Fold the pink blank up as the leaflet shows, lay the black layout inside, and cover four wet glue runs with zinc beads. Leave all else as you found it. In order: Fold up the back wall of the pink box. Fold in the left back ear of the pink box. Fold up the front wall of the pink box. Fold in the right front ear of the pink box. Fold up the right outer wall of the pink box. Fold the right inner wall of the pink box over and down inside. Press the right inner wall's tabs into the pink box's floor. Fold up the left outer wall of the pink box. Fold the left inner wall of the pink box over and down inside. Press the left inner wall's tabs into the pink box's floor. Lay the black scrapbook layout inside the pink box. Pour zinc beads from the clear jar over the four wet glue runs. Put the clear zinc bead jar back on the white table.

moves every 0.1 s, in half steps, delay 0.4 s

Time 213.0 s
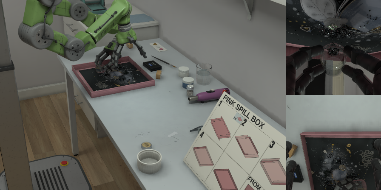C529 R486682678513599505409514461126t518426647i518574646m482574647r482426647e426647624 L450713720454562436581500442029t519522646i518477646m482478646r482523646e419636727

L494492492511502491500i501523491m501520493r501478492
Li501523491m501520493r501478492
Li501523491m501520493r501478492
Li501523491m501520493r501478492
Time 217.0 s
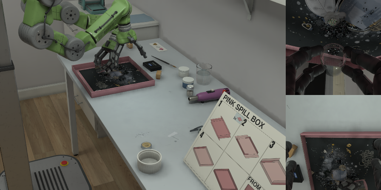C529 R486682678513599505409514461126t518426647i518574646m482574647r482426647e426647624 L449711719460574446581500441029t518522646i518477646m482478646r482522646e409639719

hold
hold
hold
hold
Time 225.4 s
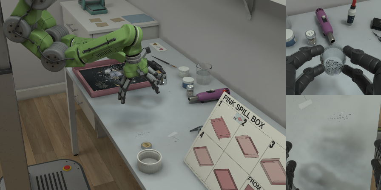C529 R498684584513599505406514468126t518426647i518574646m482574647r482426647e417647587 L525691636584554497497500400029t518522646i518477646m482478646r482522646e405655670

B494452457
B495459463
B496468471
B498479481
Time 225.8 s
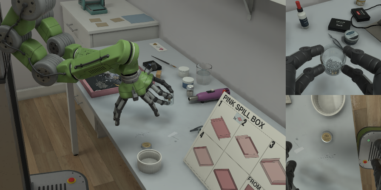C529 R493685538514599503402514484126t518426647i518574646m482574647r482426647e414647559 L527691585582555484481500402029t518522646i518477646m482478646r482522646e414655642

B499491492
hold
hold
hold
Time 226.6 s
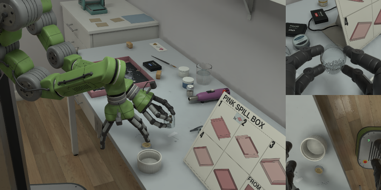C529 R486684515514599501401514492126t518426647i518574646m482574647r482426647e410647542 L525691559581554477472500404029t518522646i518477646m482478646r482522646e417655625

hold
hold
hold
hold
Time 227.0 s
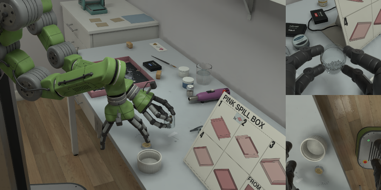C529 R486685513514599502401514493126t518426647i518574646m482574647r482426647e410647542 L525691558581554477472500404029t518522646i518477646m482478646r482522646e417655624

hold
hold
hold
hold
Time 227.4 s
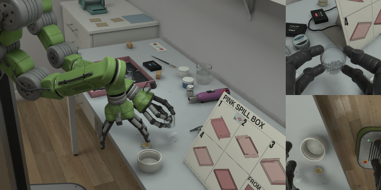C529 R486684514514599501401514493126t518426647i518574646m482574647r482426647e410647542 L525691558581554477472500404029t518522646i518477646m482478646r482522646e417655624

hold
hold
hold
hold
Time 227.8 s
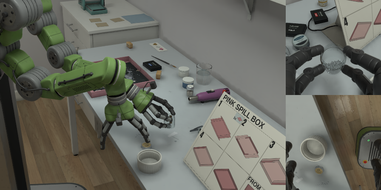C529 R486685514514599502401514493126t518426647i518574646m482574647r482426647e410647542 L525691558581554477472500404029t518522646i518477646m482478646r482522646e417655624

hold
hold
hold
hold
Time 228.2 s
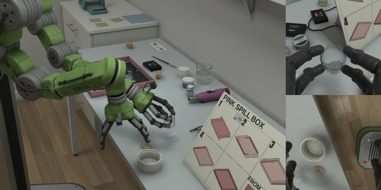C529 R486685514514599502401514493126t518426647i518574646m482574647r482426647e410647542 L525691558581554477472500404029t518522646i518477646m482478646r482522646e417655624

hold
hold
hold
hold
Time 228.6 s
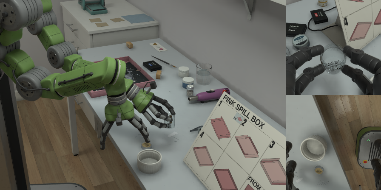C529 R486685514514599502401514493126t518426647i518574646m482574647r482426647e410647542 L525691558581554477472500404029t518522646i518477646m482478646r482522646e417655624

hold
hold
hold
hold
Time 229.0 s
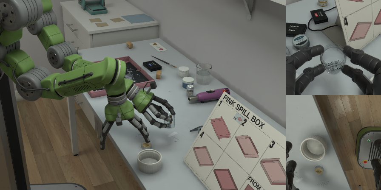C529 R486685514514599502401514493126t518426647i518574646m482574647r482426647e410647542 L525691558581554477472500404029t518522646i518477646m482478646r482522646e417655624

hold
hold
hold
hold
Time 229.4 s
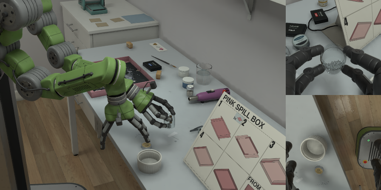C529 R486685514514599502401514493126t518426647i518574646m482574647r482426647e410647542 L525691558581554477472500404029t518522646i518477646m482478646r482522646e417655624

hold
hold
Lt501484494i499523491m499519493r499479492
hold
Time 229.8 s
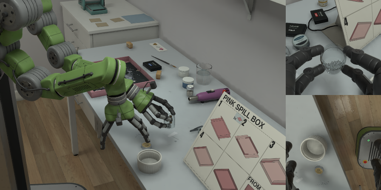C529 R486685514514599502401514493126t518426647i518574646m482574647r482426647e410647542 L525691558581554477472500404029t518522646i518477646m482478646r482522646e417655624

hold
hold
hold
hold
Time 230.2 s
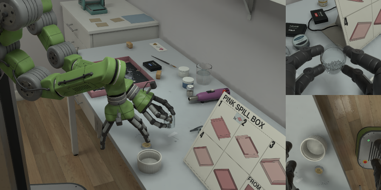C529 R486685514514599502401514493126t518426647i518574646m482574647r482426647e410647542 L525691558581554477472500404028t519522646i518477646m482478646r482522646e417655624

hold
hold
hold
hold
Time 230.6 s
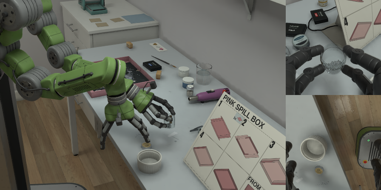C529 R486685514514599502401514493126t518426647i518574646m482574647r482426647e410647542 L525691558581554477472500404028t519522646i518477646m482478646r482522646e417655624

hold
hold
hold
hold
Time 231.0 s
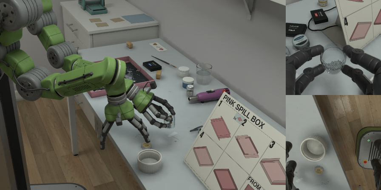C529 R486685514514599502401514493126t518426647i518574646m482574647r482426647e410647542 L525691558581554477472500404028t519522646i518477646m482478646r482522646e417655624

hold
hold
hold
hold
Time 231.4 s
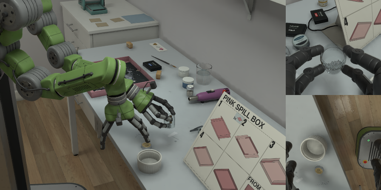C529 R486685514514599502401514493126t518426647i518574646m482574647r482426647e410647542 L525691558581554477472500404028t519522646i518477646m482478646r482522646e417655624

hold
hold
hold
hold
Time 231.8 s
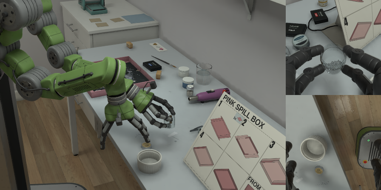C529 R486685514514599502401514493126t518426647i518574646m482574647r482426647e410647542 L525691558581554477472500404028t519522646i518477646m482478646r482522646e417655624

hold
hold
hold
hold
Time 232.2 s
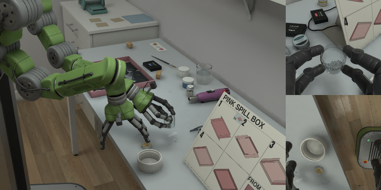C529 R486685514514599502401514493126t518426647i518574646m482574647r482426647e410647542 L525691558581554477472500404028t519522646i518477646m482478646r482522646e417655624

hold
hold
hold
hold
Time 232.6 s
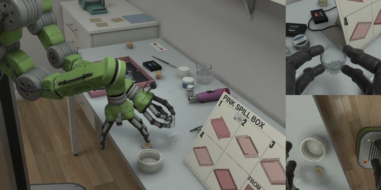C529 R486685514514599502401514493126t518426647i518574646m482574647r482426647e410647542 L525691558581554477472500404028t519522646i518477646m482478646r482522646e417655624

hold
hold
hold
Lt499485495m500519494r500478492
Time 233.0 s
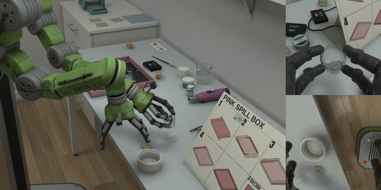C529 R486685514514599502401514493126t518426647i518574646m482574647r482426647e410647542 L525691558581554477472500404028t519522646i518477646m482478646r482522646e417655624

hold
hold
L502510500
L510526499500500502500
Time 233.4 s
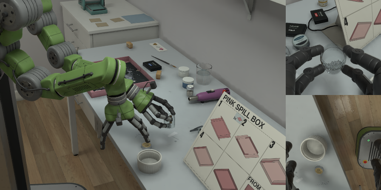C529 R486685514514599502401514493126t518426647i518574646m482574647r482426647e410647542 L525691558581554477472500404028t519522646i518477646m482478646r482522646e417655624

L516546499500500504500
L520558499500500504500
L520562499502500504500
L518558499500500504500
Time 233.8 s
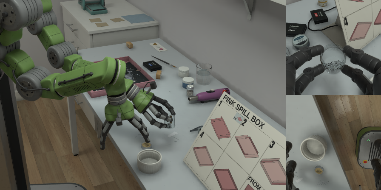C529 R486684514514599502401514493126t518426647i518574646m482574647r482426647e410647542 L526693558580555477472500404028t519522646i518477646m482478646r482522646e418655624

L510554499
L504550500
L502534500
L500518500
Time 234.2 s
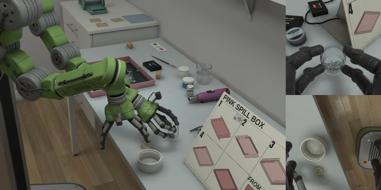C529 R486685514514599501401514493126t518426647i518574646m482574647r482426647e410647542 L530705557579557478473500404028t519522646i518477646m482478646r482522646e424655620

L498510502
L498510502
L498508502
L498506502
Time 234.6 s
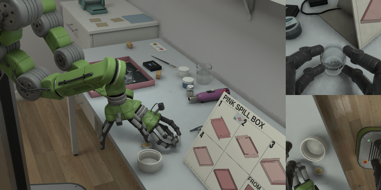C529 R486684514514599502401514493126t518426647i518574646m482574647r482426647e410647542 L532715557578558477472500404028t519522646i518477646m482478646r482522646e426656618

hold
hold
hold
hold
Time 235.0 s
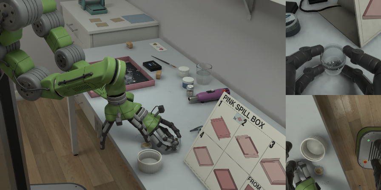C529 R486685514514599502401514493126t518426647i518574646m482574647r482426647e410647542 L532717557578558477472500404028t519522646i518477646m482478646r482522646e427656618

hold
hold
hold
hold
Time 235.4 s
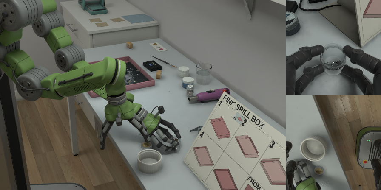C529 R486685514514599502401514493126t518426647i518574646m482574647r482426647e410647542 L532717557578558477472500404028t519522646i518477646m482478646r482522646e427656618

hold
hold
hold
hold
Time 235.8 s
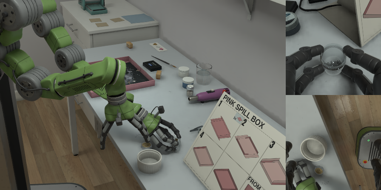C529 R486685514514599502401514493126t518426647i518574646m482574647r482426647e410647542 L532717557578558477472500404028t519522646i518477646m482478646r482522646e427656618

hold
hold
hold
hold
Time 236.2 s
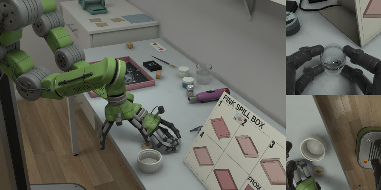C529 R486685514514599502401514493126t518426647i518574646m482574647r482426647e410647542 L532717557578558477472500404028t519522646i518477646m482478646r482522646e427656618

hold
hold
hold
hold
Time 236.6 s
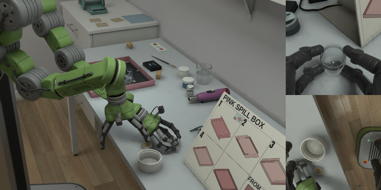C529 R486685514514599502401514493126t518426647i518574646m482574647r482426647e410647542 L532717557578558477472500404028t519522646i518477646m482478646r482522646e427656618

hold
hold
Lm500520493
hold
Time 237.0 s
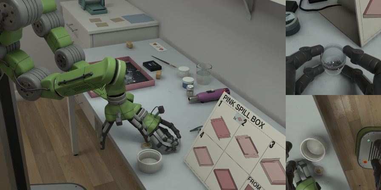C529 R486685514514599502401514493126t518426647i518574646m482574647r482426647e410647542 L532717557578558477472500404028t519522646i518477646m482478646r482522646e427656618

hold
hold
hold
hold
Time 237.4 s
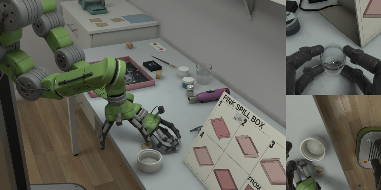C529 R486685514514599502401514493126t518426647i518574646m482574647r482426647e410647542 L532717557578558477472500404028t519522646i518477646m482478646r482522646e427656618

hold
hold
hold
hold
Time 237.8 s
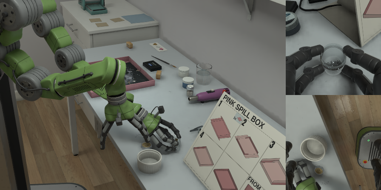C529 R486685514514599502401514493126t518426647i518574646m482574647r482426647e410647542 L532717557578558477472500404028t519522646i518477646m482478646r482522646e427656618

hold
hold
hold
hold
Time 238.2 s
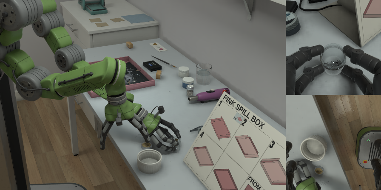C529 R486685514514599502401514493126t518426647i518574646m482574647r482426647e410647542 L532717557578558477472500404028t519522646i518477646m482478646r482522646e427656618

hold
hold
hold
hold
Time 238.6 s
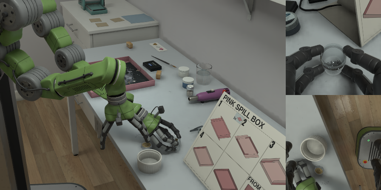C529 R486684514514599502401514493126t518426647i518574646m482574647r482426647e410647542 L532717557578558477472500404028t519522646i518477646m482478646r482522646e427656618

hold
hold
hold
hold
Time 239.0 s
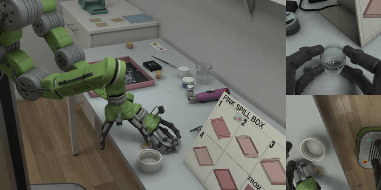C529 R486685514514599502401514493126t518426647i518574646m482574647r482426647e410647542 L532717557578558477472500404028t519522646i518477646m482478646r482522646e427656618

hold
hold
hold
hold
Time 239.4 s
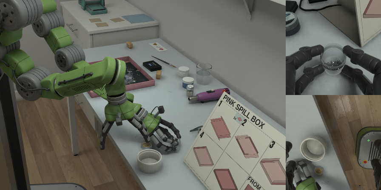C529 R486685514514599502401514493126t518426647i518574646m482574647r482426647e410647542 L532717557578558477472500404028t519522646i518477646m482478646r482522646e427656618

hold
hold
hold
hold
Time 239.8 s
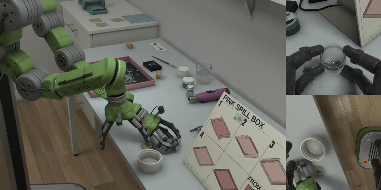C529 R486685514514599502401514493126t518426647i518574646m482574647r482426647e410647542 L532717557578558477472500404028t519522646i518477646m482478646r482522646e427656618

hold
hold
hold
L498496500t500492497i500513496m500512496r500488496
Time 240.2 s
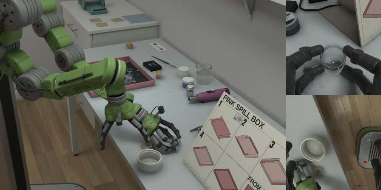C529 R486685514514599502401514493126t518426647i518574646m482574647r482426647e410647542 L532717557578558477472500404028t519522646i518477646m482478646r482522646e427656618

L498494500t500499500i500501500m500501500r500499500
L500494502500500500500t500501500i500499500m500499500r500501500
L498494502t500501500i500499500m500498500r500501500
L490490505t500502500i500499500m500498500r500501500
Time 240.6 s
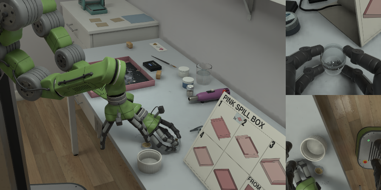C529 R486685514514599502401514493126t518426647i518574646m482574647r482426647e410647542 L532717557578558477472500404028t519522646i518477646m482478646r482522646e427656618

L480482507t500502500i500498500m500498500r500502500
L470474510t500508500i500492500m500492500r500508500
L461468512t500513500i500487500m500487500r500513500
L457460512i500489500r500512500
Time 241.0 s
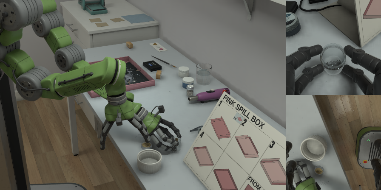C529 R486685514514599502401514493126t518426647i518574646m482574647r482426647e410647542 L531716557578558477472500404034t519524646i518475646m482476647r482524646e426656619

L455454514
L451444517
L445436517
L443428517m500499500
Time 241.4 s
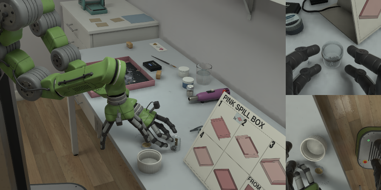C529 R486684514514599502401514493126t518426647i518574646m482574647r482426647e410647542 L524710559578558477472500404055t519536646i518464646m482465647r482534646e418658624

L441424519
L441422519
L441426517
L451438515
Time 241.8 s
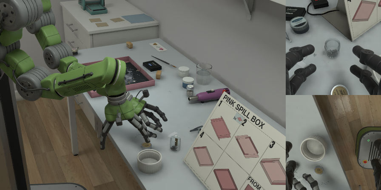C529 R486685514514599502401514493126t518426647i518574646m482574647r482426647e410647542 L514699562578558477472499404060t519538646i518462646m482462647r482538646e409658631

L463452512
L480472507
hold
hold
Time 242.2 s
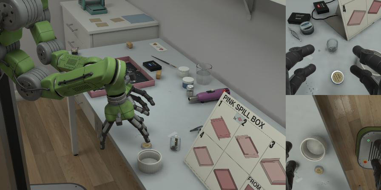C529 R486684514514599502401514493126t518426647i518574646m482574647r482426647e410647541 L502683565578558477472499404060t519538646i518462646m482462647r482538646e402656638

hold
hold
hold
hold
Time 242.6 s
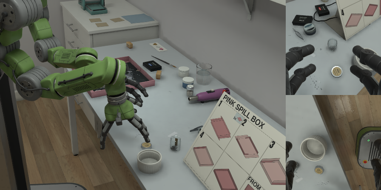C529 R486684514514599502401514493126t518426647i518574646m482574647r482426647e410647542 L499678566578558477472500404060t519538646i518462646m482462647r482538646e401655639

hold
hold
hold
hold
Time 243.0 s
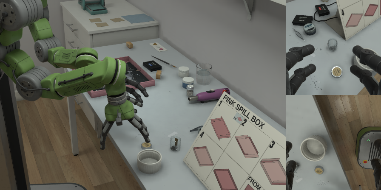C529 R486684514514599502401514493126t518426647i518574646m482574647r482426647e410647542 L499679566578558477472500404060t519538646i518462646m482462647r482538646e401655639

hold
hold
hold
hold
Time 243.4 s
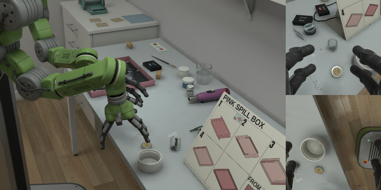C529 R486684514514599502401514493126t518426647i518574646m482574647r482426647e410647542 L499679566578558477472500404060t519538646i518462646m482462647r482538646e401655639

hold
hold
hold
hold
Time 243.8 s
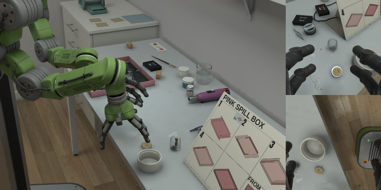C529 R486684514514599502401514493126t518426647i518574646m482574647r482426647e410647542 L499679566578558477472500404060t519538646i518462646m482462647r482538646e401655639

hold
hold
hold
hold
